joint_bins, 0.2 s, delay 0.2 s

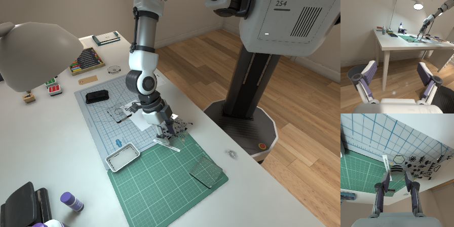R joints 124 31 88 8 -37 -109, 582 -386 30, 9 36 -93, -97 24 -1, 39. L joints 100 36 62 71 -91 44, 637 367 89, 34 -94 -7, -93 -34 14, 96. Torso joints 554. Camera 934 -298 532, -66 -15 -73, -21 98 -1

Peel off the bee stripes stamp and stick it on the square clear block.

127 128 127 129 128 127 103 128 128 128 128 128 128 255 128
